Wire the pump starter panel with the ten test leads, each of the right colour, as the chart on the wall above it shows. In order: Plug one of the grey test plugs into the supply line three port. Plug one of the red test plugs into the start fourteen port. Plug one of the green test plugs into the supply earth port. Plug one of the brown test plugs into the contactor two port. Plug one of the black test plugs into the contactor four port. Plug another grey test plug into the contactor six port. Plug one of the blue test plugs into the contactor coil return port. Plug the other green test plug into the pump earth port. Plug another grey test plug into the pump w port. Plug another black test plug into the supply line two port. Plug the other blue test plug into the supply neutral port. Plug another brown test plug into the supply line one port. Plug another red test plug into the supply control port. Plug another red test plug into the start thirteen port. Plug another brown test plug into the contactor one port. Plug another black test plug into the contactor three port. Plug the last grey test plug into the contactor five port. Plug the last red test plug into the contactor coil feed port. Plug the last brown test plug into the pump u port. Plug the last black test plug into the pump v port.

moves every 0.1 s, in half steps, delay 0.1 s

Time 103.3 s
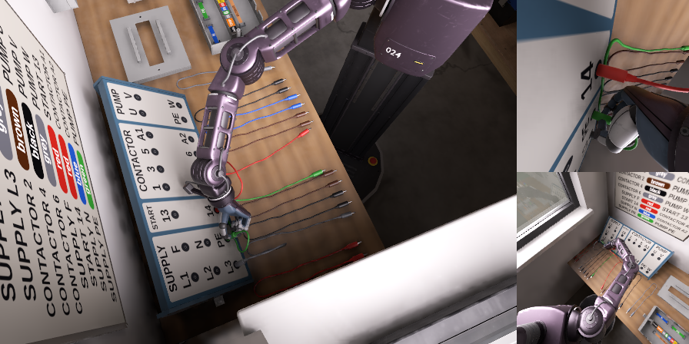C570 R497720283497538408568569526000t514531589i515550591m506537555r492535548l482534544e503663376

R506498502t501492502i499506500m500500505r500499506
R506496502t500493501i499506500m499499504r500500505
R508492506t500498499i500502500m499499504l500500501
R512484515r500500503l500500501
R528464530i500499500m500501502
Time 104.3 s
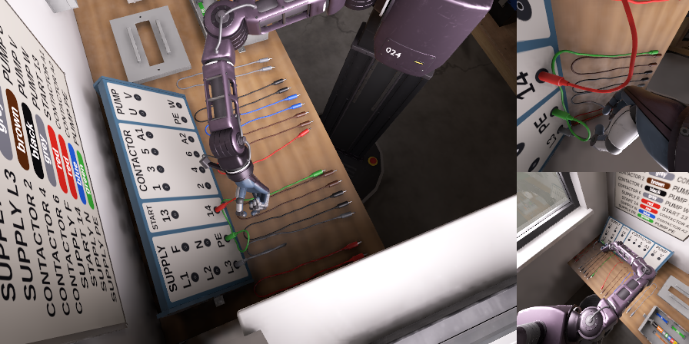C570 R510703298496537407570567524011t514523590i514556591m505537563r492534556l482532550e493651395

R551446543482524459500
R541454532480528453500
R533462526482532452500
R526468527483534453500
R517472528488536453500
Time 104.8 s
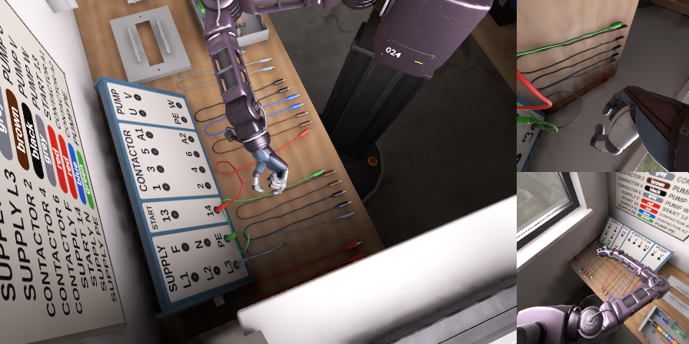C570 R518693306486527405591541498011t514523590i514556591m505536562r492534556l482532550e491650408

R513476528490538453500
R508482527494538455500
R506488528496540455500
R501494532501540455500
R498498532504540454500
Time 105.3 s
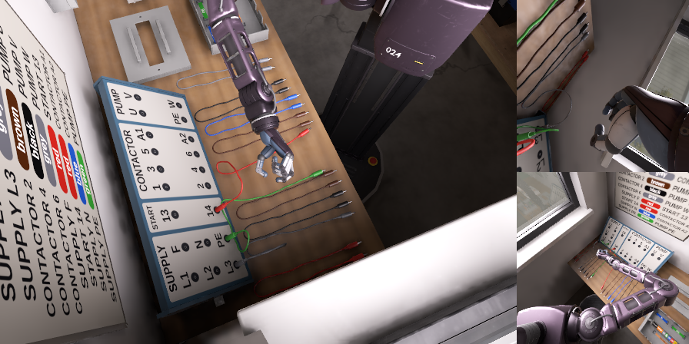C570 R519689314466531411593502464011t514523590i514556591m505536562r492534556l482532550e490644415

R496502536506538454500
R497508537511538454500
R499516538514538457500
R501520539517536456500
R501526542521532454500
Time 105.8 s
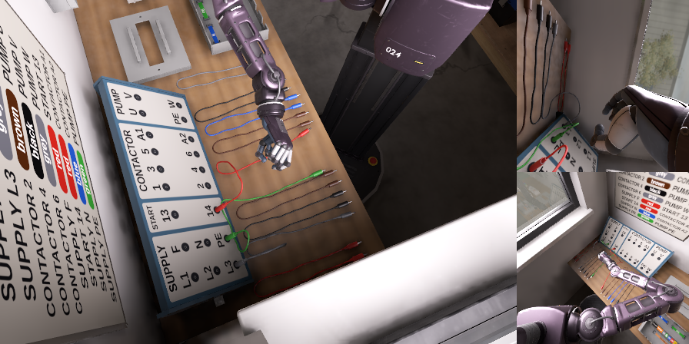C570 R517692323455554429571474435011t514523590i514556591m505536562r492534556l482532550e491644422

R505528544525530454500
R511530545527528456500
R515532546530526455500
R518536548534522455500
R523538549536518457500
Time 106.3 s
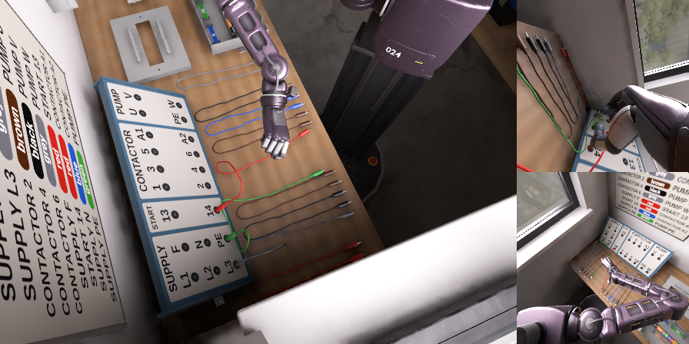C570 R519700336468583455540469414011t514523590i514556591m505536562r492534556l482532550e492643427

R527538549536514457500
R531538551539512456500
R535536552541508455500
R540534553543504457500
R544532553542500458500
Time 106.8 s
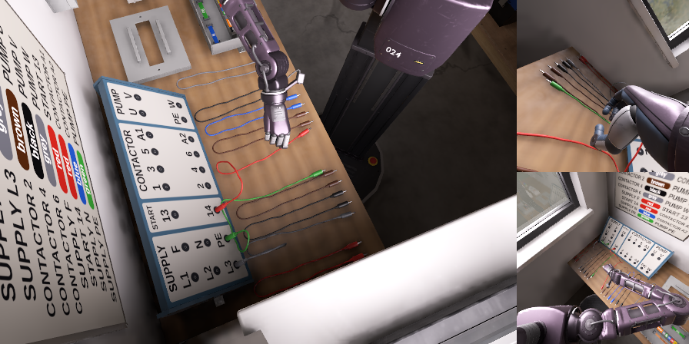C570 R527710350499599488522488403011t514523590i514556591m505536562r492534556l482532550e493642431

R546530554542498458500
R548528554545494458500
R546528550544490459500
R541532544538488465500
R533536536529490471500
